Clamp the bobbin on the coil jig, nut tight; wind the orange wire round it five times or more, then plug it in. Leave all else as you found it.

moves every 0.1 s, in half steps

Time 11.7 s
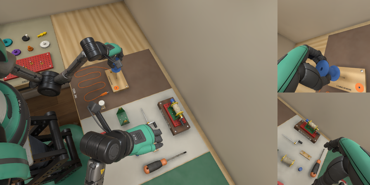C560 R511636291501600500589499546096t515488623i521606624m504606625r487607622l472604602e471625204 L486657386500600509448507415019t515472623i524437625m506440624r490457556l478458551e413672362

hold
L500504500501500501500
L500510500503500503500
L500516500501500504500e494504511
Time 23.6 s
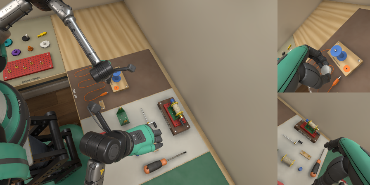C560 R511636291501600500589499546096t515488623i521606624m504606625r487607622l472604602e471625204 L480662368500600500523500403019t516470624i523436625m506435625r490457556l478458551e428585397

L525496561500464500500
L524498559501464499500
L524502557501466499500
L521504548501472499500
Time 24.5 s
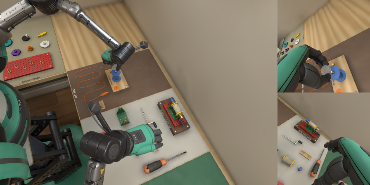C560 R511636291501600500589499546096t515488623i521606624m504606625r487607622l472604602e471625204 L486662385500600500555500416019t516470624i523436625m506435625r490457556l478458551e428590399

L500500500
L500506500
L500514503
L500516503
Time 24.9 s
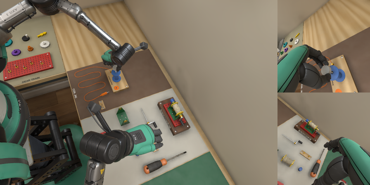C560 R511636291501600500589499546096t515488623i521606624m504606625r487607622l472604602e471625204 L486664385500600500555500416019t516470624i523436625m506435625r490457556l478458551e429591399

L500514500
L500512500
L500512500e504502496
Le502496496
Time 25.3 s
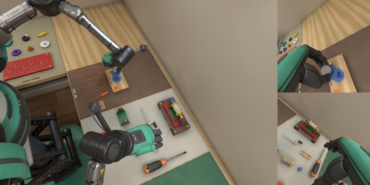C560 R511636291501600500589499546096t515488623i521606624m504606625r487607622l472604602e471626204 L486667385500600500555500416019t516470624i523436625m506435625r490457556l478458551e429592399

hold
hold
hold
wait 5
L499498499500546500500
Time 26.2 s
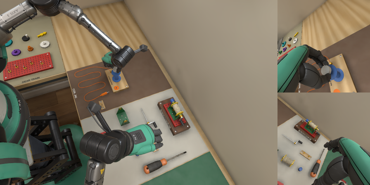C560 R511636291501600500589499546096t515488623i521606624m504606625r487607622l472604602e471625204 L486667385500600500551500414019t516470624i523436625m506435625r490457556l478458551e429592399

L499500499500592500500
L500500500500610500500e452468540
L500500500500612500500
L500502500500610500500e433480551
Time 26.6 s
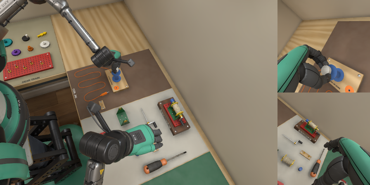C560 R510636291501600501589499546096t515488623i521606624m504606625r487607622l472604602e471625204 L486667385500600500472500404019t516470624i523436625m506435625r490457556l478458551e419586407

L501502499499610501500t501480493
L501502499497610500500
L501502499497610500500
L500502500499606499500
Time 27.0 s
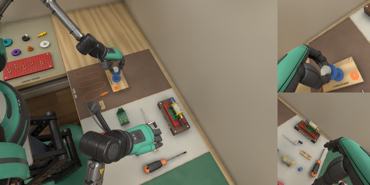C560 R510636291501600500589499546096t515488623i521606624m504606625r487607622l472604602e471625204 L486667385499600500411499455019t515470624i523437625m506435625r490457556l478458551e402587419

L501502499499600499500
L501502499499588499500
L501502499497576500500
L503502500497568500500
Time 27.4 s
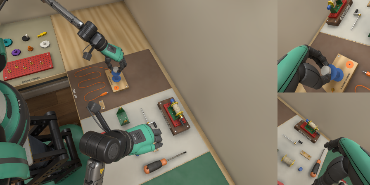C560 R510636291501600500589499546096t515488623i521606624m504606625r487607622l472604602e471625204 L486667385500600500401499517019t515471624i523437625m506436625r490457556l478458551e391591424

L504502499499568499500e494536511
L504502499500570500500e498558513
L503502500499570501500t501478493i499508498m499507497
L503502500497576500500
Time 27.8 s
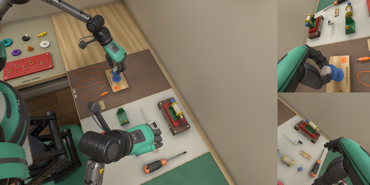C560 R510636291501600500589499546096t515488623i521606624m504606625r487607622l472604602e471625204 L486667385500600501423499564019t517471624i523437625m506437624r490457556l478458551e391600426

L503502497497586500500
L503502497499594501500e563530481
L504502496499604501500
L504500496499610501500e595520456
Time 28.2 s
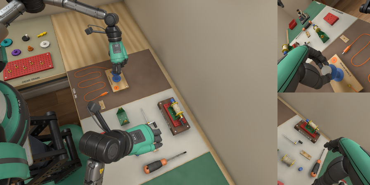C560 R510636291501600500589499546096t515488623i521606624m504606625r487607622l472604602e471626204 L486667385501600501485499599019t517471624i523437625m505437624r490457556l478458551e402607423

L504500496497612503500
L504502496499612501500t498479493i499510497e599510433
L503500495499612501500
L503500495500614503500t497484495i499508497m500506498e579500424
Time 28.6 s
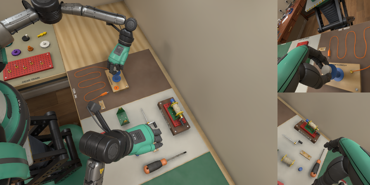C560 R510636291501600500589499546096t515488623i521606624m504606625r487607622l472604602e471625204 L486667385501600500563499578019t518470624i524436626m505436624r490457556l478458551e421609411

L503500495500614503500t499495499i499503499m500502499
L502500493501606501500t500501500i499500500m500500499e547492442
L502500493501566501500t500502500i499499500m500499500
Lt500502500i499499500
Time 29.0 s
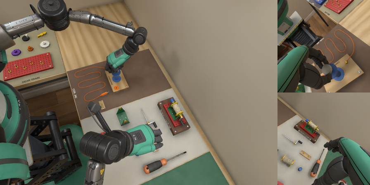C560 R511636291501600500589499546096t515488623i521606624m504606625r487607622l472604602e471625204 L487667385501600500596499528023t518472624i524433626m505435624r490457556l478458551e431608400

L499500499500504503500t500502500i500499500m500498500
Lt499505500i500496500m500496500r500501502l500501501
Lt498504500i500496499l501503503
Lt498503500i500498499r500501505l500501504
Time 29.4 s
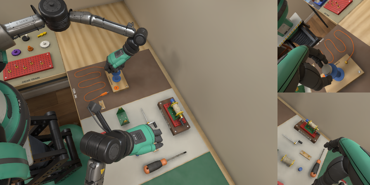C560 R511636291501600500589499546096t515488623i521606624m504606625r487607622l472604602e471625204 L487667385500600500596500528031t517476624i524429625m505431625r490458558l478460553e432608400

L499498499500492500500t498501500m501498501l501502504
L500500500501454499500r500501506l501501505
L500500503501412499500r500501505l501501504e471506542
L498500504500392500500r500501503
